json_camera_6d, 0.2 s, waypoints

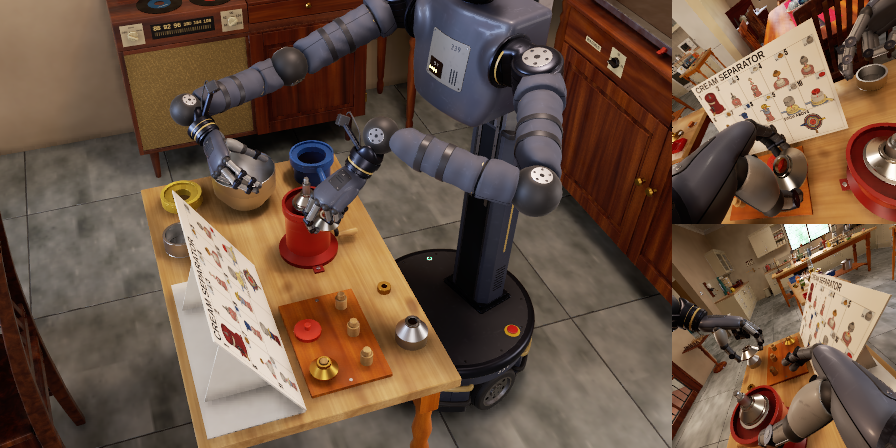R -169 -115 1664, 87 42 26, -9 65 -75, 89, tips 15 -5 124, 23 99 125, 6 99 125, -10 40 66, -21 39 59. L -19 -9 1576, -7 68 73, 82 -38 43, 51, tips 15 -14 124, 24 -80 125, 6 -79 125, -10 -42 56, -22 -41 51. Base. Camera 1228, 0 -75 -66
{"right": {"position": [-0.169, -0.115, 1.664], "rotation": [0.490, -0.627, -0.605, -0.091, 0.653, -0.751], "gripper": 0.089, "thumb": [0.015, -0.005, 0.124], "index": [0.023, 0.099, 0.125], "middle": [0.006, 0.099, 0.125], "ring": [-0.010, 0.040, 0.066], "little": [-0.021, 0.039, 0.059]}, "left": {"position": [-0.019, -0.009, 1.576], "rotation": [-0.573, -0.625, 0.530, 0.817, -0.382, 0.432], "gripper": 0.051, "thumb": [0.015, -0.014, 0.124], "index": [0.024, -0.080, 0.125], "middle": [0.006, -0.079, 0.125], "ring": [-0.010, -0.042, 0.056], "little": [-0.022, -0.041, 0.051]}, "base": [0.000, 0.000, 0.000]}

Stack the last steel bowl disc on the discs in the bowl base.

{"right": {"position": [-0.170, -0.115, 1.665], "rotation": [0.490, -0.627, -0.605, -0.092, 0.653, -0.752], "gripper": 0.088, "thumb": [0.015, -0.004, 0.124], "index": [0.023, 0.099, 0.125], "middle": [0.006, 0.099, 0.125], "ring": [-0.010, 0.040, 0.066], "little": [-0.021, 0.039, 0.059]}, "left": {"position": [-0.038, -0.060, 1.602], "rotation": [-0.571, -0.641, 0.512, 0.817, -0.385, 0.430], "gripper": 0.036, "thumb": [0.015, -0.023, 0.123], "index": [0.023, -0.075, 0.125], "middle": [0.006, -0.074, 0.124], "ring": [-0.010, -0.042, 0.056], "little": [-0.021, -0.041, 0.051]}, "base": [0.000, 0.000, 0.000]}
